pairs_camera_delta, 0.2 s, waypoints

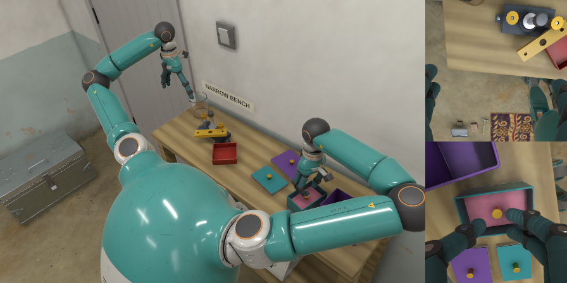R 304 143 1021, 12 73 67, -88 39 -26, 22, tips 0 -20 145, 12 19 146, -12 19 146. L -136 -204 1273, 12 73 67, 72 40 -57, 126, tips 0 75 145, 12 -74 147, -12 -74 147. Base. Camera 1812, -13 -74 -67

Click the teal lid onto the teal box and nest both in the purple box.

R: position x=-3 y=-3 z=+1 rotation rx=+0.2 ry=+1.1 rz=+1.0 grip=+1 thumb thumb_x=+0 thumb_y=+0 thumb_z=+0 index index_x=+0 index_y=+0 index_z=+0 middle middle_x=+0 middle_y=+1 middle_z=+0 | L: position x=+0 y=+0 z=+0
